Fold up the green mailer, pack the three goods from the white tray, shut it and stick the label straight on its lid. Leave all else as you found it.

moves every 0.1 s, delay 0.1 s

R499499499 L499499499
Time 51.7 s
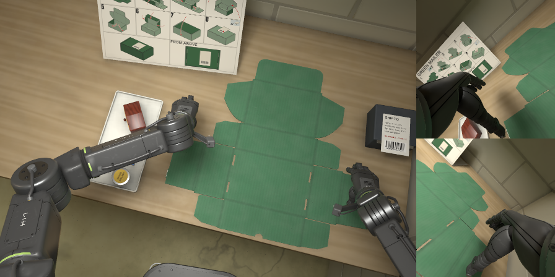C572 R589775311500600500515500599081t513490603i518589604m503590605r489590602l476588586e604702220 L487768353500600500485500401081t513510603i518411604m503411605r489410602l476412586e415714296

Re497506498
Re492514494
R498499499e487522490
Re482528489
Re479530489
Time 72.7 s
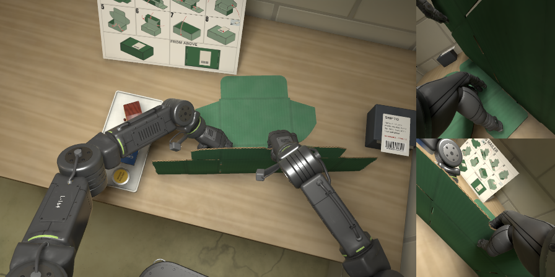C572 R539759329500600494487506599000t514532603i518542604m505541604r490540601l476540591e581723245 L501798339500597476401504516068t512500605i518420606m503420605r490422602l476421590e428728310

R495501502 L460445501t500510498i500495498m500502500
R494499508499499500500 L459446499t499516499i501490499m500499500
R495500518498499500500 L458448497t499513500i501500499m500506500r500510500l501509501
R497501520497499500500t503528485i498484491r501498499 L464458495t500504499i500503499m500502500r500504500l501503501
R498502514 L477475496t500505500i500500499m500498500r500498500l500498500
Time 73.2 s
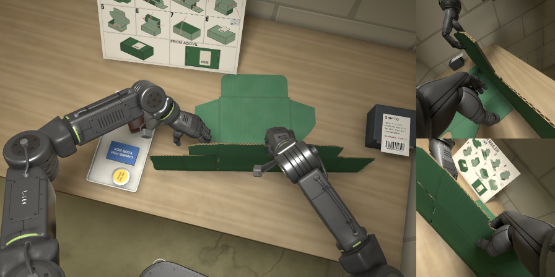C572 R537759331500600492486508599000t514532603i518542604m505541604r490539601l476540591e579723248 L484775340501597477401504515054t513492605i518425606m503427605r490426602l477425591e405717312

Lt500506500i500495500
L498497498
R501500499
hold
R500500500500500500500 L499498499
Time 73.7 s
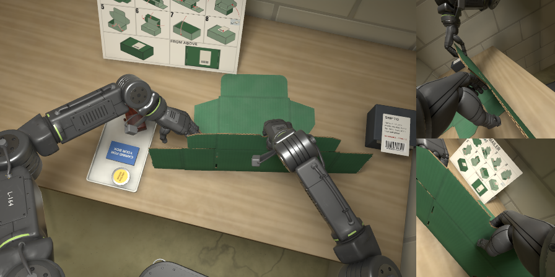C572 R536759335500599490485510598000t515532603i518542604m505541604r491539601l476540591e577723251 L479769339500597476401504515059t513496605i518425605m503425605r490424602l476423591e399713311

R500500503499500500500i498483491r500499500 L495494498
R501501508498500500500e497491510 L488485496
R500504517497500500500e492487518 L475473493
R500507524496500500500e485487524 L469468491
R499510528496500500500r500497499 L476476493
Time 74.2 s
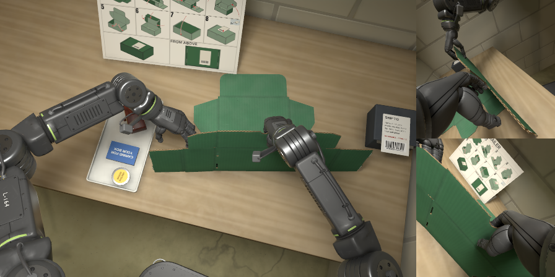C572 R537760338500599488485512598000t515532603i517542604m505541604r490540601l476540591e576720254 L475765338500597476401504515059t513496605i517425605m503425605r490424602l476423591e395711310

R499514529497501499500
R499518528497501500500 L497497499
R499522526i499482490r501496498l501499500
R499526522498500500500
R499526516
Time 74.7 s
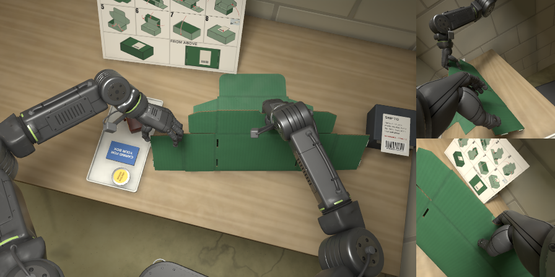C572 R536764350500598482486518597000t514533603i517543604m505541604r490540602l476541592e566717265 L469759337500597476401504515059t513496605i518425606m503425605r490424602l476423591e389708308

R500517509t502526486m500492495
R500505497
R501489482
R501477468503500500500t501527486m498490494l501499499
R502473457505500500500
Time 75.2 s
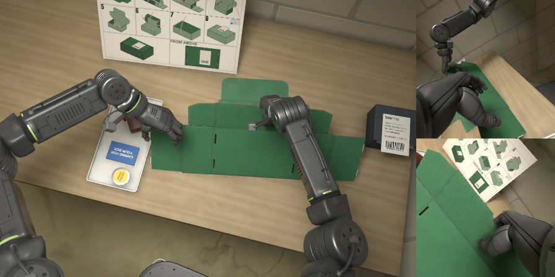C572 R536769354500598481486519597000t515533603i518543604m507541604r490539601l477540592e561718267 L469759337500597476401504515059t513496605i518425606m503425605r490424602l476423591e389708308

R502474451509500500500m499491495
R502478447513500500500t501526486m501494496l501500500e544507453
R501483445516500500500i498481489m502496497r500498499
R501490444519500501500
R500495444520500501500m501494497l499500500e528517436
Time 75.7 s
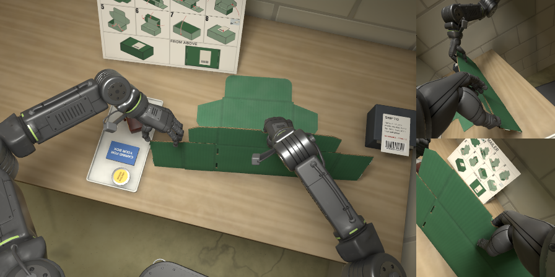C572 R537759335501600495486505599000t515533603i518543605m503541604r490539601l478540591e580721250 L469759337500597476401504515059t513496605i518425606m503425605r490424602l476423591e389708308

R500500446522500501500
R500504448521499500500
R500508450520496500500
R500511452517493499500
R500515454514491498500
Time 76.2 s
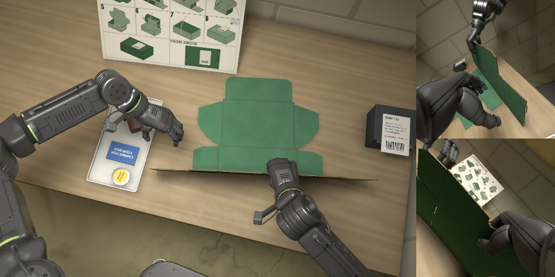C572 R537759314500597526485475596000t515532603i518543604m504541604r490539601l477540591e589727222 L469759337500597476401504515059t513496605i518425606m503425605r490424602l476423591e389708308

R499519456509491497500 L497500492501499499500t500497500i500504500m500504500r500504500l500504501
R499523459503491497500 L490500477502498496500r500505500
R499527463496492497500 L484500460503496494500t500497500i500504500m500504500
R500532467489492497500t500526486 L481500450504496492500t500499500i500501500m500501500
R500534473484492498500 L482501445504495491500t500489500i500505500m500503500l500498499
